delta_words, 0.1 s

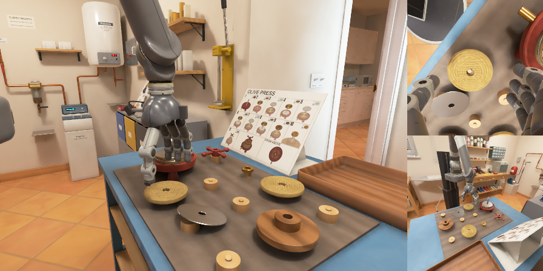R -101 217 575, 0 100 2, 33 -2 94, 126, tips 0 -76 176, 30 73 178, 0 74 178, -30 73 178. Base. Camera 324, 0 24 97, 100 1 0

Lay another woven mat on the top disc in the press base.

R down 21 near 10 tipaway 0 close 1t500500500i500500500m500500500r500500500 B500500500
